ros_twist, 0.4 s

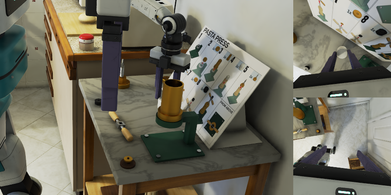R 393 -344 372, 0 0 -100, 0 -100 0, 128. L 559 215 70, 0 0 -100, 84 -54 0, 47. Base. Camera 416 -943 658, 6 89 -45, 100 -3 8

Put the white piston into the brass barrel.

right_twist: {linear: {x: 0.000, y: 0.000, z: 0.000}, angular: {x: 0.00, y: 0.00, z: 0.00}}
right_gripper: {position: 0.128}
left_twist: {linear: {x: 0.015, y: -0.129, z: 0.232}, angular: {x: 0.00, y: -0.01, z: 0.35}}
left_gripper: {position: 0.040}
cmd_vel: {linear: {x: 0.000, y: 0.000}, angular: {z: 0.000}}
